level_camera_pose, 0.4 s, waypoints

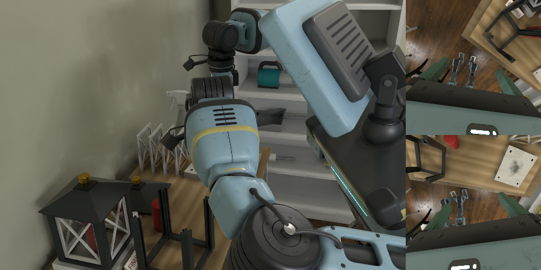R 32 434 1000, -1 100 0, -9 0 100, 110. L 2 463 658, -1 100 0, -9 0 100, 110. Base. Camera 783, -2 45 89, 100 5 0
R508609500499600500491500600110 L500616414499600500491500600110 B500500500

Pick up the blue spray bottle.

R508599500 L501606415499600500491500600110
